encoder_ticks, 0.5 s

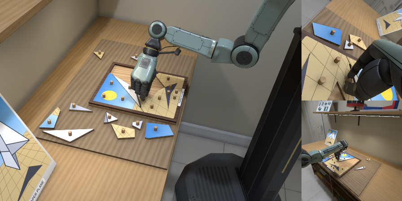R joints 22 5 92 37 -91 -80, 508 -40 50, 0 0 -100, 49 87 0, 2, tips 19 41 149, 21 72 150, 8 53 81, -13 50 72. Torso joints 765. Base. Camera 625 994 895, -11 -76 -64, -99 7 8
2301,2104,3092,2467,1010,1132,2,19,41,149,21,72,150,8,53,81,-13,50,72,765,0,0,2048

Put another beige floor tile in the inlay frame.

2324,2118,3133,2463,992,1199,15,19,32,149,20,80,150,8,52,86,-13,49,79,765,0,0,2048
